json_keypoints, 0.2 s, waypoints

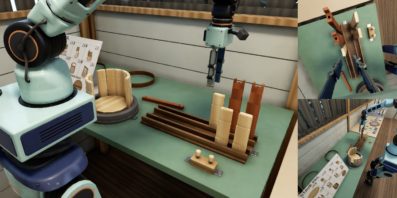R 498 -276 224, -1 1 -100, -100 0 1, 42. Base. Camera -274 -572 545, 71 54 -45, 60 -80 -1
{"arm": {"points": [499.0, -277.9, 343.8, 528.8, -276.3, 223.5, 466.9, -276.2, 224.1]}, "base": [0.0, 0.0, 0.000]}

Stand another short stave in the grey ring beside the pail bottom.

{"arm": {"points": [508.2, -299.2, 313.3, 538.9, -298.4, 193.3, 477.0, -298.6, 193.4]}, "base": [0.0, 0.1, 0.000]}
